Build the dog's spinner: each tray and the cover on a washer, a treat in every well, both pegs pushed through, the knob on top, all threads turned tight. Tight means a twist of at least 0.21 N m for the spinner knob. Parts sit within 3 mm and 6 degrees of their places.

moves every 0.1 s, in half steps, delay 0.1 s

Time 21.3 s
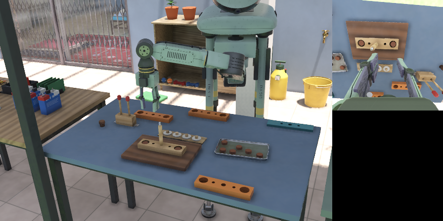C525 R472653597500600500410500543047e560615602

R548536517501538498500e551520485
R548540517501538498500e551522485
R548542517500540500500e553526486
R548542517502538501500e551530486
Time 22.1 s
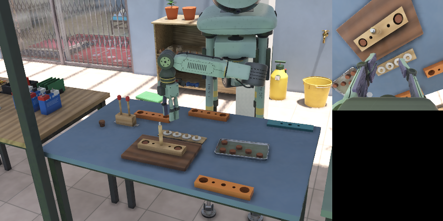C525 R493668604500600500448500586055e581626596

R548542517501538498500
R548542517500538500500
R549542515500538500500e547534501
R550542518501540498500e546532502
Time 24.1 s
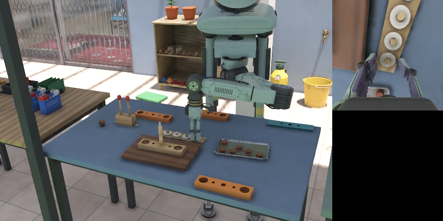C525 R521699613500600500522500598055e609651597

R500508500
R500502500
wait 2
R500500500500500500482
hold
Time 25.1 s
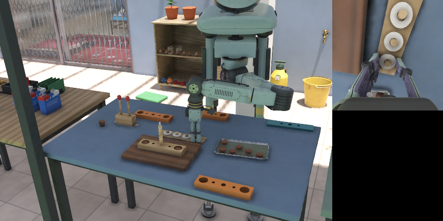C525 R521701613500600500522500598040e609653597

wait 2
R500484500
R498462499e500474500
R493434496e494436503
R486414492e487412507
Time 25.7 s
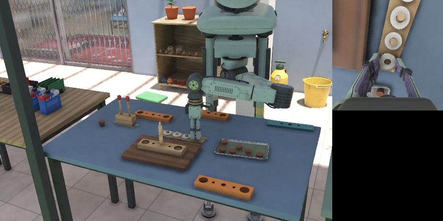C525 R521696613500600500522500598040e609650597

R471404482e471422503
R454406471e450442496
R440418460500498500500e437456491
R432428454500498500500e427458492
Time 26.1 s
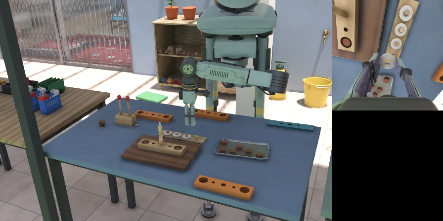C525 R513676608500600500521500598040e603634597

R425434450500498500500
R421442448
R418452446497498501500
R416460445497496501500
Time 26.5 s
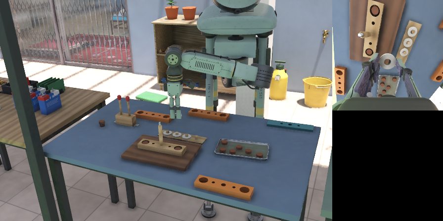C525 R497662598500600501520499598040e586627596

R421480448e420486505
R435502456e436494504
R459516471
R482524488
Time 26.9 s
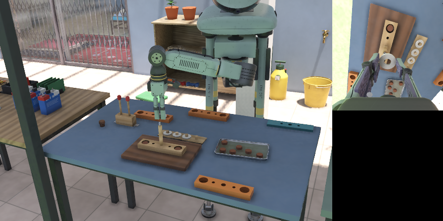C525 R482659588500600501519499598040e569624597

R496518495
R501508498500498500500
hold
R500502500500500500500
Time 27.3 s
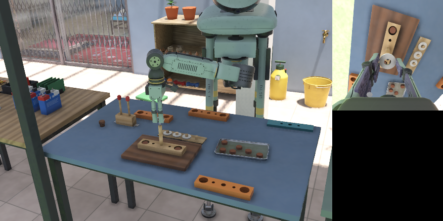C525 R481661587500600500518500598040e567625596

hold
R500514500
R500528500
R500544500
R500552500
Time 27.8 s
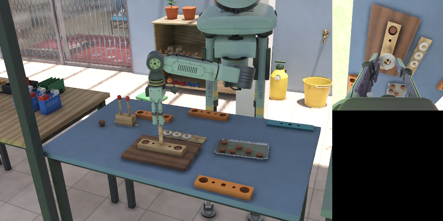C525 R481664587500600500518500598040e568627595

R500566500e509528491
R500576500e512532491
R500578500e510538490
R500572500e509534491
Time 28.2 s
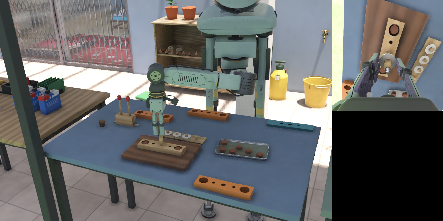C525 R481678587500600500518500598040e569633594

R500554500
R500532500500500500510
R500514500
R500506500
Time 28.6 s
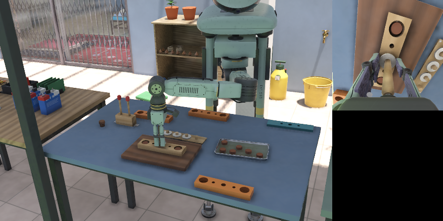C525 R481690587500600500518500598040e570639592

hold
hold
hold
R500484500
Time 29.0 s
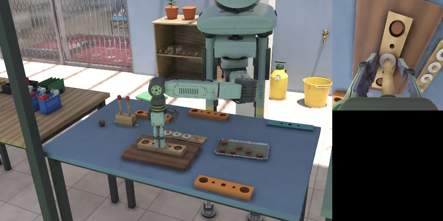C525 R481691587500600500518500598050e570639592

R500462500
R500432500
R500410500e493452512
R500396500e491444516
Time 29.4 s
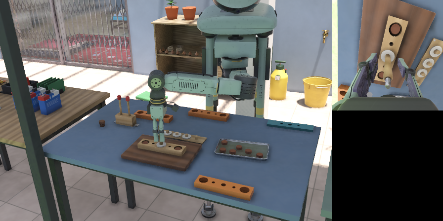C525 R481680587500600500518500598050e570636593

R500396504e484448517
R498402521500502500500e484452517
R493418546500504500500e484458517
R490454574500506500500e486472513
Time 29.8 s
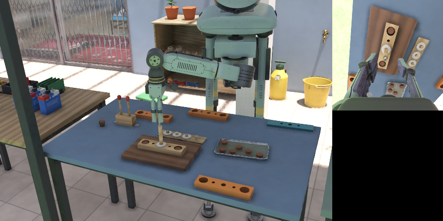C525 R480659590500600500519500598050e567625596

R487492595500508500500e485486508
R485518603501510498500e485498503
R485530603501510498500e481502501
R487538600502510501500e478508499
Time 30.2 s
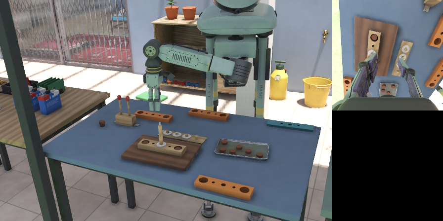C525 R478657610500600499525501597050e564621598

R487544600502510501520e472510501
R487546600502508501500e467510503
R487546600501508498500e459508505
R487546600501510498500e455508508
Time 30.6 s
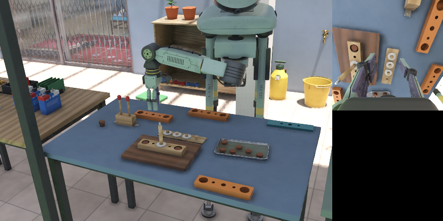C525 R475667632500600499531501595059e559622599

R486546597502510501500e451508510
R486546597502508501500e448510513
R487544595502508501500e443508517
R486544597502510501500e438510521
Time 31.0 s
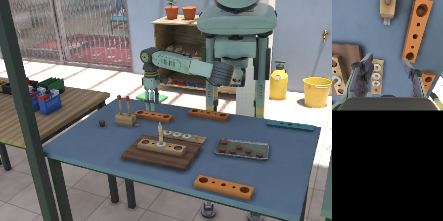C525 R472676653500600499538501593070e547623601

R486544597502510501500e436506527
R488540589502508501500
R490534574500506500500
R494524549500504500500
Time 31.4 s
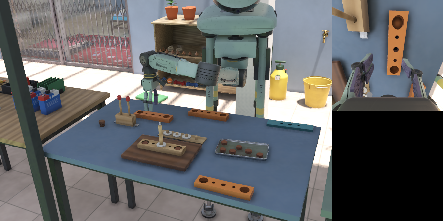C525 R470685672500600500544500590070e534625607

R496514532502504501500
R497506514
hold
R500500500
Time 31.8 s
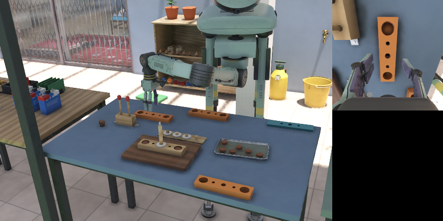C525 R469688678500600500545500589070e528626610

hold
R501502498
R501516498
R502532501
R502550501e495518497
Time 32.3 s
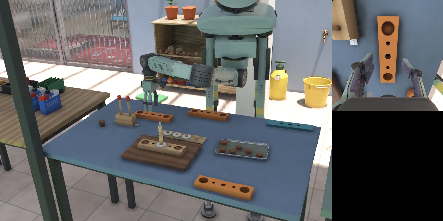C525 R469690678500600500545500589070e528627609

R500556500e495520497
R500548500e495518497
R500532500
R501514498
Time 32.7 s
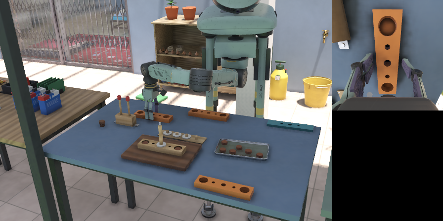C525 R469701678500600500546500589070e527631609

R500504500
hold
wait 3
R500500500500500500475
hold
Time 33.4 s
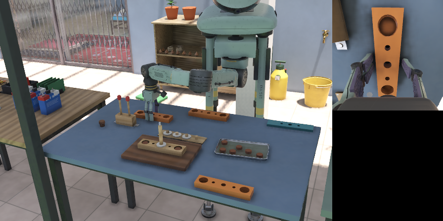C525 R469702678500600500545500589070e526632609

hold
hold
hold
hold
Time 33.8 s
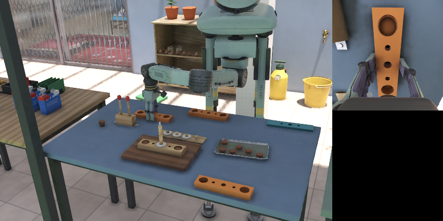C525 R469702678500600500545500589052e526632609

hold
hold
R500500500500500500504
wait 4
R500484500
R500462500
R500432500
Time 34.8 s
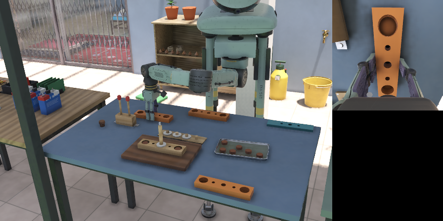C525 R469701678500600500545500589052e527632609

R500406500e511456508
R501392498e507468508
R500388496e502484505
R503392486
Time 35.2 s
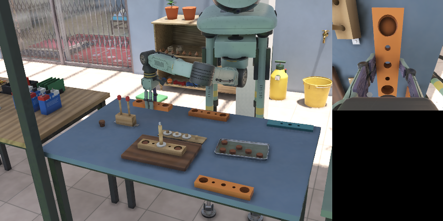C525 R469683678499600500545500589052e529625610

R503394474
R505400457
R507412440e537468495
R510430419498498499500
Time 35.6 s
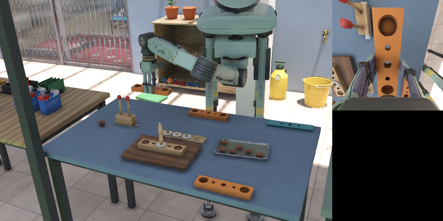C525 R470660673500600500545500589052e532620610

R513450405e557484479
R513476396e560496473
R514494389e559510471
R514508389500498500500e553524469
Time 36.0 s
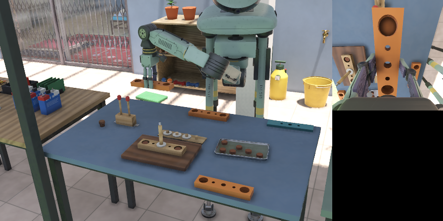C525 R472649654500600500545500589052e543617606

R514516394e549526472
R515522392e546528475
R514522394e543522480
R513522391498498499500e544512485
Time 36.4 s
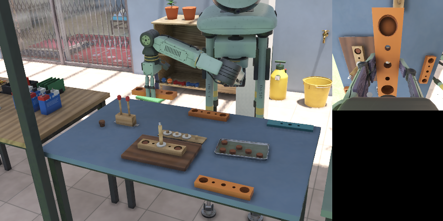C525 R475652630500600501544500590052e554623599

R512522393e540510490
R515522392e540500494
R515522392e538492498
R514518403499498502500e527498496
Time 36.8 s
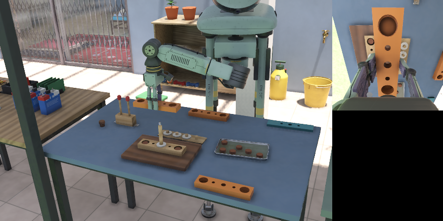C525 R478657607500600501543499590052e563625597

R511516417e515508494
R506512439e506508497
R504508463
R501502485
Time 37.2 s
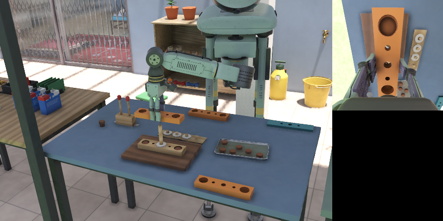C525 R481660589500600501543499590052e567626596

hold
hold
hold
R500500500
R500502500
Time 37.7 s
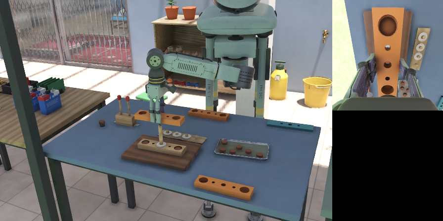C525 R481661587500600500543500590052e567626596

R500514500
R500528500
R500540500
R500550500
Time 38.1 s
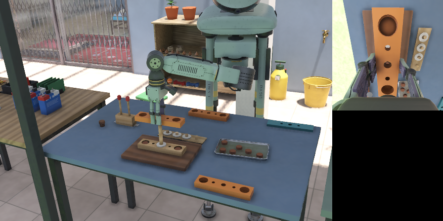C525 R481664587500600500543500590052e567628595

R500564500e509528491
R500574500e507532490
R500578500e507536490
R500572500e507532492
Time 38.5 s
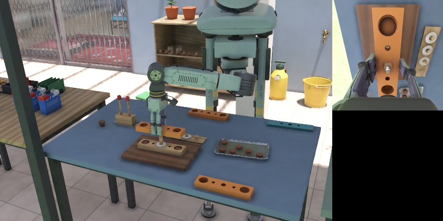C525 R481677587500600500543500590052e569634593

R500554500e507524495
R502532501500500500512e502518496
R502514501
hold
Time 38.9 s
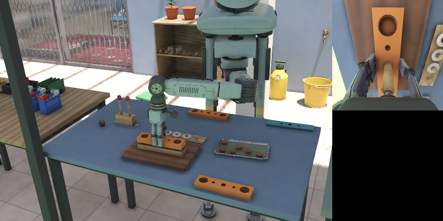C525 R481689587500600500543500590053e570640592

hold
hold
hold
R500484500
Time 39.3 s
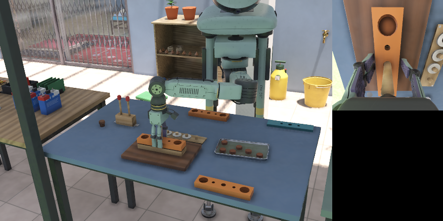C525 R481690587500600500543500590064e571640592

R498464499
R498434499
R500412500e492452511
R500398500e490444515
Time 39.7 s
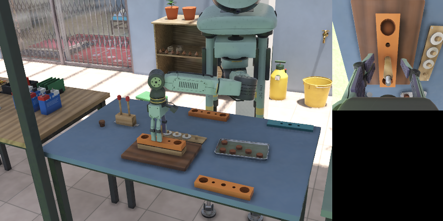C525 R481680587500600500543500590064e570637593

R504392500e489444517
R524406497e509456514
R550424495e534466509
R579460493e566484504
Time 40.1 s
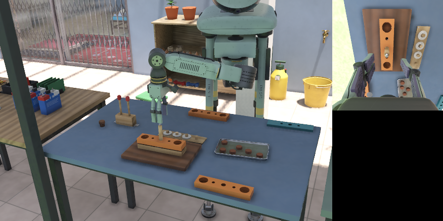C525 R484659587500600500543500590064e569626596

R598494491e593506500
R603522490e601516502
R601534489e607498517
R600542492e604502522
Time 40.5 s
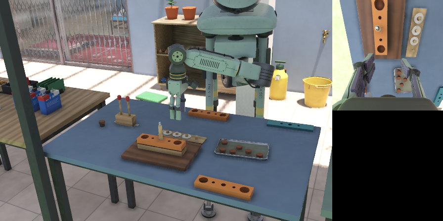C525 R504658585499600500543501590064e587626596

R602546492501500498475e602522521
R598548491e594530524
R599548490e597508539
R597546493e592506545
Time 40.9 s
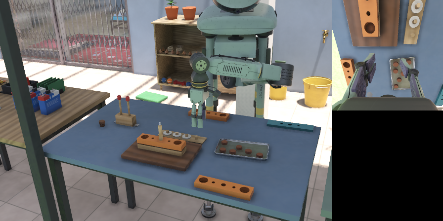C525 R525668583500600500543500590056e609629601

R600546492501502498500e588524543
R598548491e581534544
R594546490e577536546
R595546492e574538552
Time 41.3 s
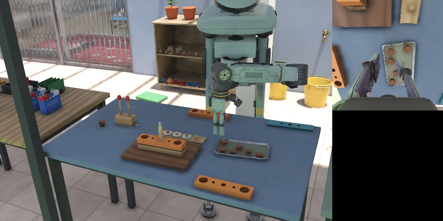C525 R547678581500600500544500590039e628633611

R595546492500500500500e566536554
R586542492
R572534493
R552524496
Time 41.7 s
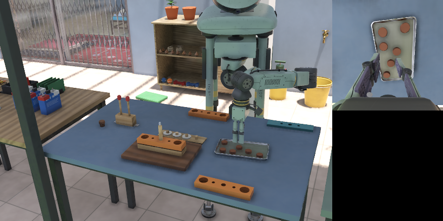C525 R566687580499600500544500590039e643641622

R530516498
R514508499
hold
hold
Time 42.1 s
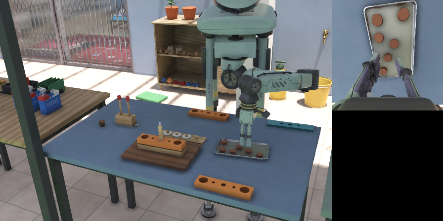C525 R572690579500600500544500590039e647645627

hold
R500510500
R500522500
R500536500
R500540500e504514502
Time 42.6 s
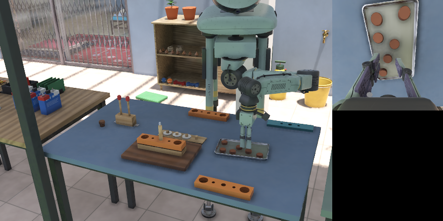C525 R572693579500600500544500590039e647646627

R502534501
R500522500
R500512500
hold
